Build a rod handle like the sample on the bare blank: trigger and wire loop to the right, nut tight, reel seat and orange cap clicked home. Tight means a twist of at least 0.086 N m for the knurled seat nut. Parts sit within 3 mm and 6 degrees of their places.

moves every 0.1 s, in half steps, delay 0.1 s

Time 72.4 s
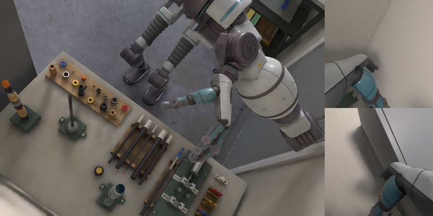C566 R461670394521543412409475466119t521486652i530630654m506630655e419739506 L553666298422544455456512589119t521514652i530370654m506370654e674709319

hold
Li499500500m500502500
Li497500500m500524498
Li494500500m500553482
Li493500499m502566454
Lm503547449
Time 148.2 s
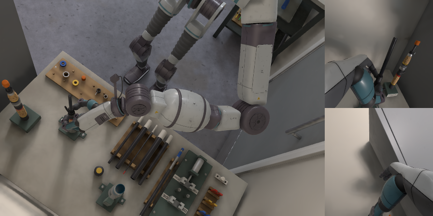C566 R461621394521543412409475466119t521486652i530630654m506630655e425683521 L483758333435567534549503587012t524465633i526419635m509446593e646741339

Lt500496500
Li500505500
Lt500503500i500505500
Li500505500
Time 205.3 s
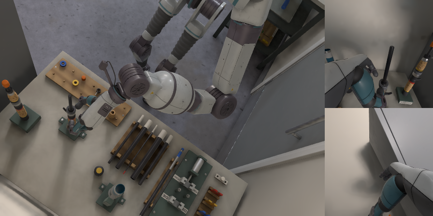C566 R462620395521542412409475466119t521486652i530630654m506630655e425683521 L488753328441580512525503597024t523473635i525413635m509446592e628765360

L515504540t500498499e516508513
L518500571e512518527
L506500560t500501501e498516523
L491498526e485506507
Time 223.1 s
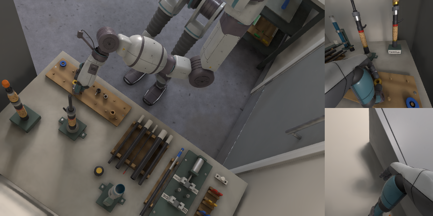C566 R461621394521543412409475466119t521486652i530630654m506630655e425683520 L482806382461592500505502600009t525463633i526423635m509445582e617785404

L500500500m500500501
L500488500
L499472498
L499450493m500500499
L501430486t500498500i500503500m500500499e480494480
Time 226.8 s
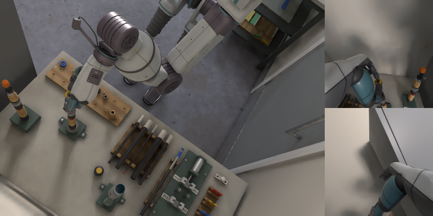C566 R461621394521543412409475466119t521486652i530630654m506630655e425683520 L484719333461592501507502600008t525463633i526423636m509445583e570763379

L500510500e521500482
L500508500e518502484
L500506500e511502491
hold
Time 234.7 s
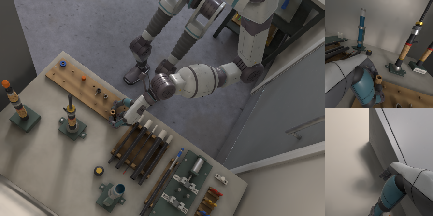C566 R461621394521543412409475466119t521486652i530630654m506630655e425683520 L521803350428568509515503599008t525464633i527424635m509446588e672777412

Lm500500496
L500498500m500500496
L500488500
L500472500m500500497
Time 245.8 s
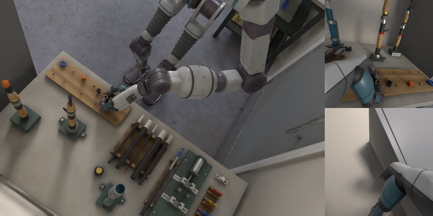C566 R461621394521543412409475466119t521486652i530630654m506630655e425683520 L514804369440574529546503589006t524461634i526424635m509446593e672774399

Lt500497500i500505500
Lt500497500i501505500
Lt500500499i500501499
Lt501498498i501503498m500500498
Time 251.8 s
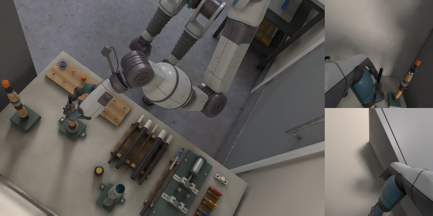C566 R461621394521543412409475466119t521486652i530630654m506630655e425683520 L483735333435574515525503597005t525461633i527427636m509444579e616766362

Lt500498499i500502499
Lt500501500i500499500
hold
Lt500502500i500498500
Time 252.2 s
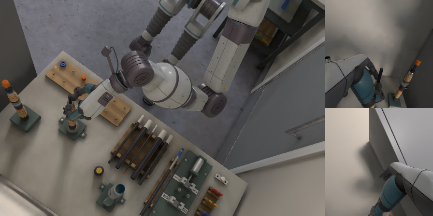C566 R461621394521543412409475466119t521486652i530630654m506630655e425683520 L483735333435574515525503597006t525461633i527426636m509444579e616766362

hold
Lt500503500i499495500m500501503
Lt500506500i499492499m500500507
Lt500505500m500500507
Lt500502500m500500508
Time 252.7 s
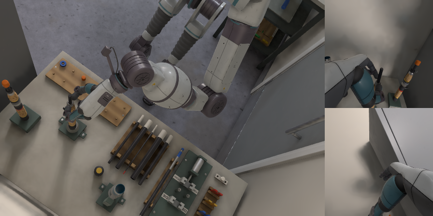C566 R461621394521543412409475466119t521486652i530630654m506630655e425683520 L483735333435574515525503597014t524466633i526419635m509445584e616766362

Li500499500m500500506
Lt500499500m500501505
L504500499m500500503
L520494496
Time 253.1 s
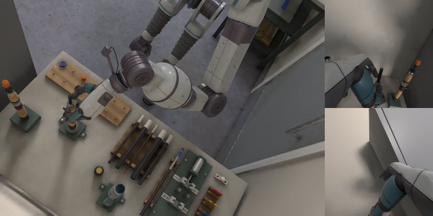C566 R461621394521543412409475466119t521486652i530630654m506630655e425683520 L483735333435574515525503597015t524467633i526417635m509446591e617766362

L539490493500498500500m500500501
L557498499500494500500
L563516512500490500500
L547544534500484500500e549530545
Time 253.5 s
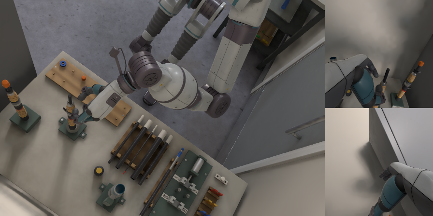C566 R461621394521543412409475466119t521486652i530630654m506630655e425683520 L493735332434574513522503598015t524466633i526417635m509446593e626768365

L524566553500480500500e531540565
L513578562500478500500e520546583
L512580563500476500500e515544589
L512580563502476499500e517540591
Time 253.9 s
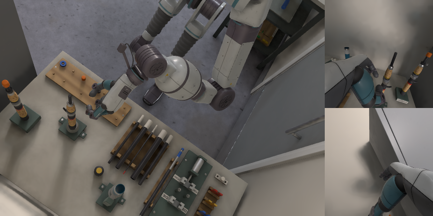C566 R461621394521543412409475466119t521486652i530630654m506630655e425683520 L499749343433574503507503600015t524466633i526417635m509446593e632777381

L513580562500476500500e515536592
L513580562500478500500e516532594
L513580562500478500500e516526594
L512576561500476500500e512520592
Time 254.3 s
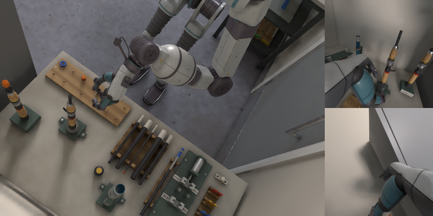C566 R461621394521543412409475466119t521486652i530630654m506630655e425683520 L502766356433574491490502599015t524466633i526417635m509446593e636784401

L512580561502476499500e511516590
L512580561500476497500e511514587
L512578561499478498500e512508558
L511580559500478500500e513502531
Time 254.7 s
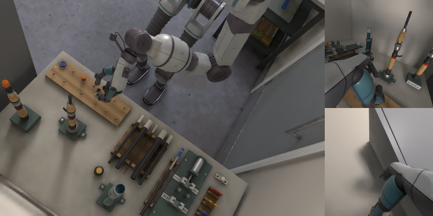C566 R461621394521543412409475466119t521486652i530630654m506630655e425683520 L505783370436574480472503596015t524466633i526417635m509446593e639787419

L511576551500480500500e508502535
L507564533500486500500e506502535
L504550517502494499500
L501528507
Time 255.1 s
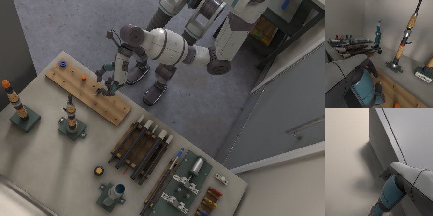C566 R461621394521543412409475466119t521486652i530630654m506630655e425683520 L507798379439574471461503592015t524466633i526417635m509446593e641787425

L501514502
hold
hold
hold
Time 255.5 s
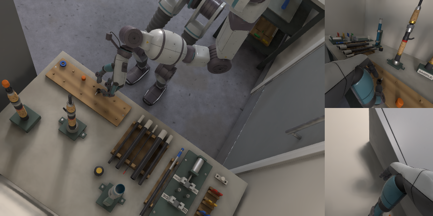C566 R461621394521543412409475466119t521486652i530630654m506630655e425683520 L507801379439574472461503592015t524466633i526417635m509446593e641787425

L495504491
L493512482t500498499i500502499m500500499
L493518482t500499500i500501500m500500501
L495520488t500499500i500501500m499500500
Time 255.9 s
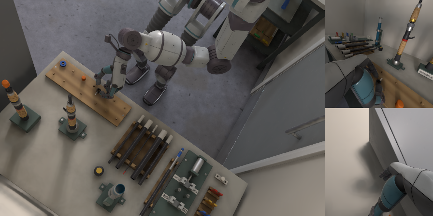C566 R461621394521543412409475466119t521486652i530630654m506630655e425683520 L506803377439574472461503592014t524466633i526418635m509446592e640787424

L499514496t500497499i500503499m500500498
Lt500494498i501505498m500501496
Lt500501500i500500501m500500501
Lt500502501
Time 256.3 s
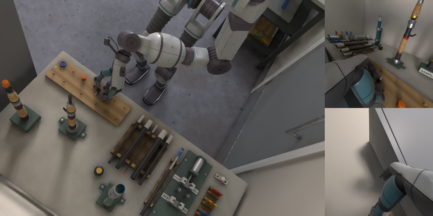C566 R461621394521543412409475466119t521486652i530630654m506630655e425683520 L506805376439574472461503592008t524462632i526422634m508446590e640787424

Lt500502502i500500502
Lt500497501i501505500
Lt500496501
Lt499495500i500505500
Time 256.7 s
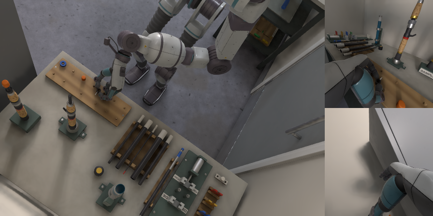C566 R461621394521543412409475466119t521486652i530630654m506630655e425683520 L506805376439574472461502592007t525462633i527424635m508446593e640787424

Lt500497500i500505500
Lt500501499i500501499
Lt500499498i500503498m500500498
Lt500498498m501501496
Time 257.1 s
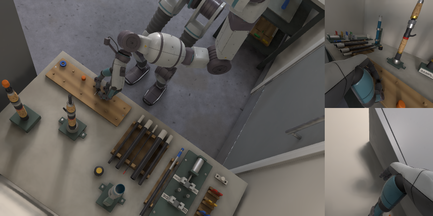C566 R461621394521543412409475466119t521486652i530630654m506630655e425683520 L506805376439574472461502592006t524461633i527425635m508446593e640787424

Lt500498499i500502499
Lt500497499i500503499m500500496
Lm500500496
Lm500500496
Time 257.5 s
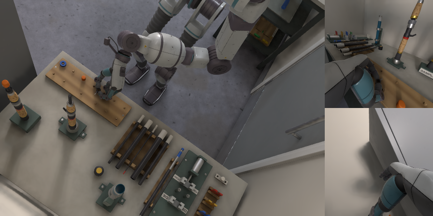C566 R461621394521543412409475466119t521486652i530630654m506630655e425683520 L506805376439574472461502592005t524461633i527426635m509446587e640787424

Lm500500496
L500498500
L500488500m500499497e496500493
L499474498e494500492
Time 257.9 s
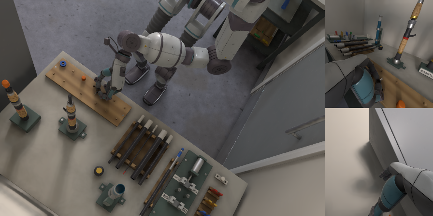C566 R461621394521543412409475466119t521486652i530630654m506630655e425683520 L506804376439574472461502592005t524461633i527426635m509446583e640787423

L498456494500502500500e491500489
L494440490500506500500e487500482
L489424478500512500500e485498463
L483414467500516500500e480496449
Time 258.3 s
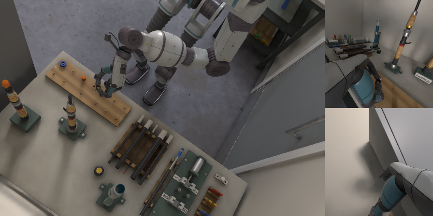C566 R461621394521543412409475466119t521486652i530630654m506630655e425683520 L505794374438574474464502593005t524461633i527426635m509445582e639787421

L482410463500518500500e477494438
L482412463500520500500e475492437
L482412463500520500500e471490435
L482410463500520500500e467488433
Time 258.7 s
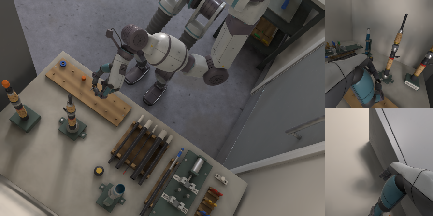C566 R461621394521543412409475466119t521486652i530630654m506630655e425683520 L500772365435574484479503598005t524461633i527426635m509445582e632786405

L482410463500520500500e465484430
L481410461500520500500e461480429
L481410461500520500500e458476428
L482412463500520500500e456474430
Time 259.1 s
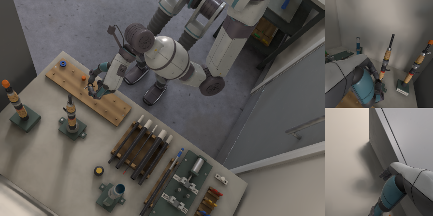C566 R461621394521543412409475466119t521486652i530630654m506630655e425683520 L496752357434575494493503600005t524461633i527426635m509445582e623781390

L482410463500520500500e456470430
L482410463500520500500e453464429
L481410461500520500500e453460429
L482412463500520500500e453458432
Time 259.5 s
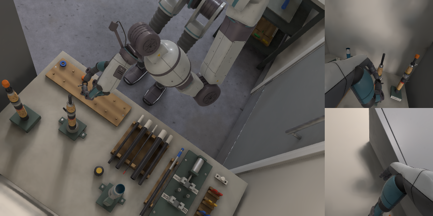C566 R461621394521543412409475466119t521486652i530630654m506630655e425683520 L492733350434575504508503600005t524461633i527426635m509445582e613774374

L480410464501520502500t501497500i501503499e453454435
L481414461501518502500e455452438
L476434453498516501500
L473462447498512501500
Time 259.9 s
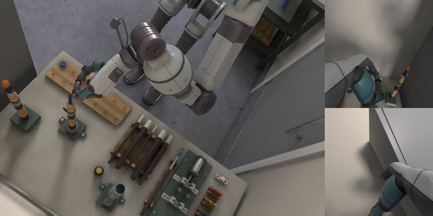C566 R461621394521543412409475466119t521486652i530630654m506630655e425683520 L487715341435574513522503597005t524461633i527426635m509445582e603763361

L476494453
L482516466t501496499i500504498m500499499
L490518482t501495498i500505498m500499498
Lt501496498m500499498
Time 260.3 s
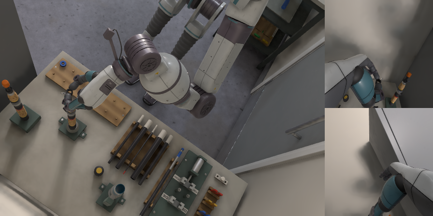C566 R461621394521543412409475466119t521486652i530630654m506630655e425683520 L483716333435574515525502597005t525460633i527426635m509444581e602762359

L500500500500500500500t500498499i500503499m500500499
L500500500m500500501
hold
hold
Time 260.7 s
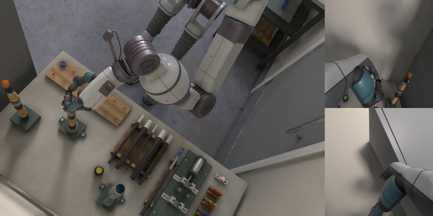C566 R461621394521543412409475466119t521486652i530630654m506630655e425683520 L483716333435574515525502597005t524461633i527427635m509444581e602762359

L502504499
L504508499
L503510500
L500512500
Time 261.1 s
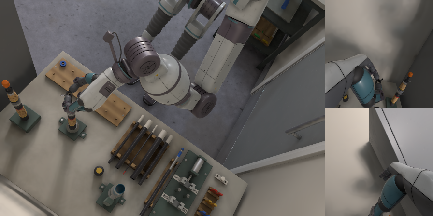C566 R461621394521543412409475466119t521486652i530630654m506630655e425683520 L483717333435574515525502597005t524461633i527427635m509444581e604763360

L499512498
L500510500
L500510500
L500510500
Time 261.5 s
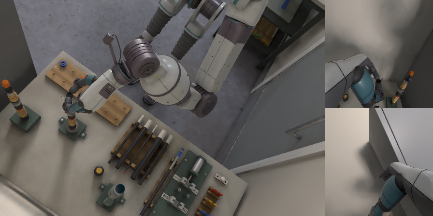C566 R461621394521543412409475466119t521486652i530630654m506630655e425683520 L483720333435574515525502597005t524461633i527427635m509444581e605764361

L500506500
hold
hold
L500514500500504500500
L499524498500510500500
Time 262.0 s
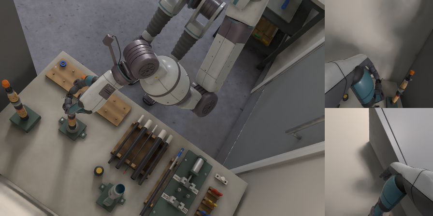C566 R461621394521543412409475466119t521486652i530630654m506630655e425683520 L483721333435574515525503597005t524461633i527427635m509444581e606764361

L497522497500520500500
L499512496500528500500e533490477
L500510497500534500500
L497508497500534500500t501496499i501504498
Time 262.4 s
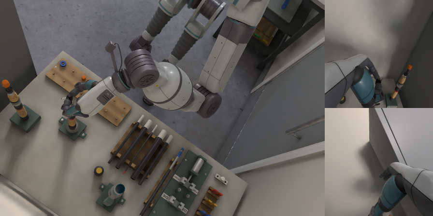C566 R461621394521543412409475466119t521486652i530630654m506630655e425683520 L483725333438575525541503591005t524461633i527427635m509444581e612763358

L497506497501534502500m500500499
L499508498501534502500t501495498i501505497
L499508498500534500500t501496499i501504498m500500498
L497508497500534500500t501495499i501505498
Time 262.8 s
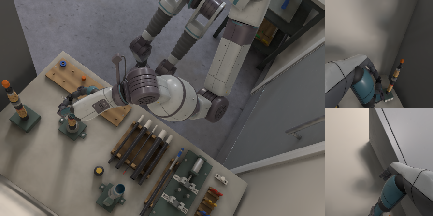C566 R461621394521543412409475466119t521486652i530630654m506630655e425683520 L483727333447574540563502578005t524461633i527427635m509444580e616759353

L497508497500534500500t500497499i500503499
L497510497500534500500
L497508497501534502500m500500501
L497508497501534502500t501496499i501504498
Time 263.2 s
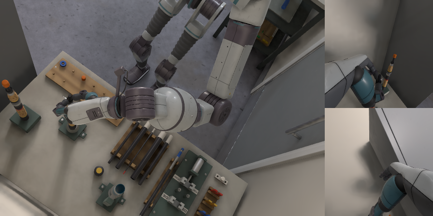C566 R461621394521543412409475466119t521486652i530630654m506630655e425683520 L483729333459575552580503559005t524461633i527427635m509444579e616755348

L496508498500534500500t501495498
L496506498500532500500i501505497m500500499
L499512498502522499500t501494498i501506497
L500516500500514500500
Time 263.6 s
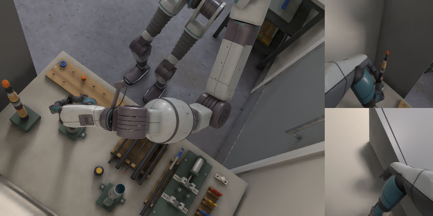C566 R461621394521543412409475466119t521486652i530630654m506630655e425683520 L483730333471574560591503540005t524461633i527427635m509444580e613752345

L500512500i501505498
L500504500t501497499i501503499
Li500502499m500500501
Lm500500502
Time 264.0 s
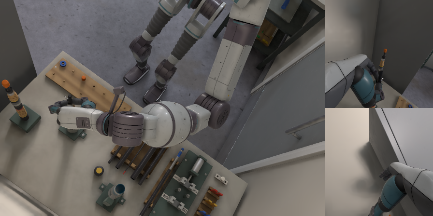C566 R461621394521543412409475466119t521486652i530630654m506630655e425683520 L483733333475574562594503534005t525461634i527427635m509444579e612751345

hold
L500500500502496499500
L500500500500490500500
L501500502500488500500
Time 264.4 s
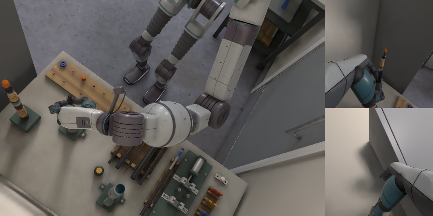C566 R461621394521543412409475466119t521486652i530630654m506630655e425683520 L483733333474574562593502537005t525461634i527427635m509444581e612752346

L501500502500488500500
hold
hold
L500500500500496500500
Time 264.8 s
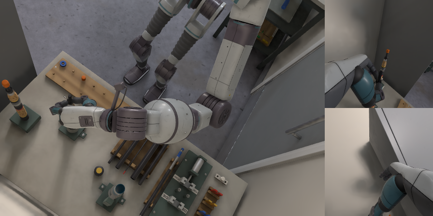C566 R461621394521543412409475466119t521486652i530630654m506630655e425683520 L483733333470574560590503543005t525461634i527427635m509444581e614753346

L500500500500494500500
L500500500500496500500
L500500500500498500500
hold
